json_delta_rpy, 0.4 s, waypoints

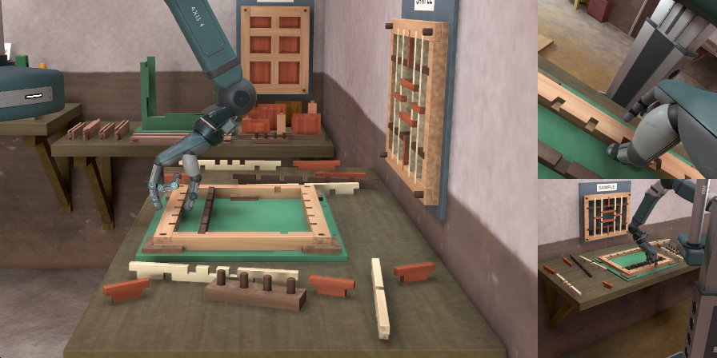R 320 283 47, 11 -18 -98, -81 -58 2, 24, tips 15 20 124, 15 75 125, 7 43 69. Base. Camera 1269 -735 413, -57 79 -22, 81 58 1

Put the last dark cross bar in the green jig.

{"arm": {"position": {"x": -0.2, "y": 51.8, "z": 34.8}, "rotation": {"roll": 4.0, "pitch": -10.9, "yaw": -5.6}, "thumb": {"thumb_x": 0.2, "thumb_y": 1.9, "thumb_z": 0.0}, "index": {"index_x": 0.1, "index_y": -2.7, "index_z": 0.0}, "middle": {"middle_x": -0.9, "middle_y": 0.2, "middle_z": 5.4}}}
